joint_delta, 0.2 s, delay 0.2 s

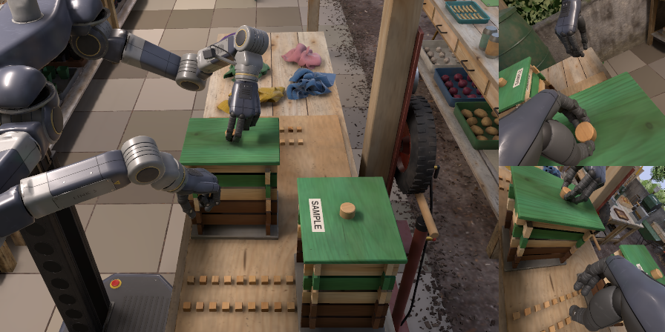R joints 84 89 -84 107 105 -63 -25, 429 -285 297, 0 0 -100, 70 71 0, 21, tips 15 28 125, 24 65 125, 7 65 125, -10 40 66, -21 39 60. L joints 6 66 -38 70 76 -102 -29, 484 -21 315, -24 1 -97, -10 99 4, 23, tips 15 -27 124, 24 -64 126, 6 -65 125, -10 -43 56, -22 -42 51. Torso joints 721. Base. Camera 597 -1029 1025, -5 77 -63, 100 4 -3

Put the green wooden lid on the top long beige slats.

R500500500500500500500501t500500500i500500500m500500500r500500500l500500500 L500499500504500499504488t500501500i500499500m500499500r500500500l501500500 B500500500
